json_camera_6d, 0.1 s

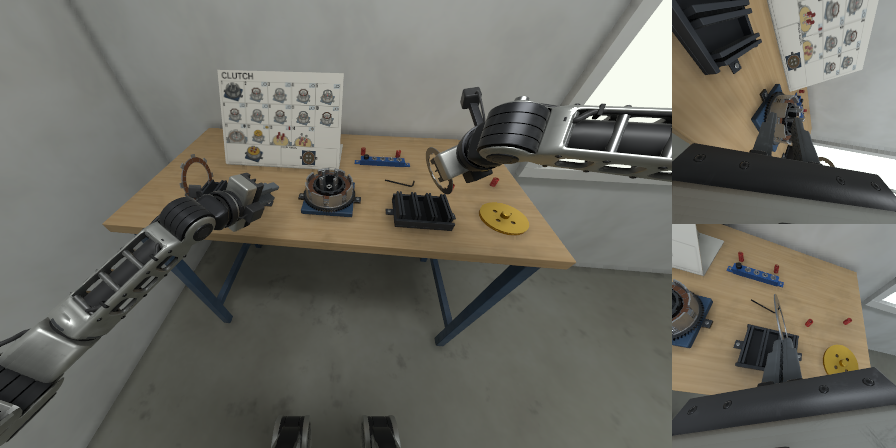R 246 -126 489, 12 -6 99, 90 -41 -14, 1. L -159 -77 545, 39 -34 85, 46 -73 -50, 22. Base. Head 0 47. Camera 1310, 0 -68 -73
{"right": {"position": [0.246, -0.126, 0.489], "rotation": [-0.410, -0.912, -0.002, 0.903, -0.406, -0.138], "gripper": 0.001}, "left": {"position": [-0.159, -0.077, 0.545], "rotation": [-0.797, -0.590, 0.128, 0.460, -0.731, -0.504], "gripper": 0.022}, "base": [0.000, 0.000, 0.000], "head": [0.001, 0.821]}

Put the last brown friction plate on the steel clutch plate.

{"right": {"position": [0.203, -0.126, 0.496], "rotation": [-0.611, -0.787, -0.087, 0.785, -0.587, -0.197], "gripper": 0.000}, "left": {"position": [-0.211, -0.085, 0.542], "rotation": [-0.670, -0.742, 0.016, 0.666, -0.611, -0.429], "gripper": 0.022}, "base": [0.000, 0.000, 0.000], "head": [0.002, 0.820]}
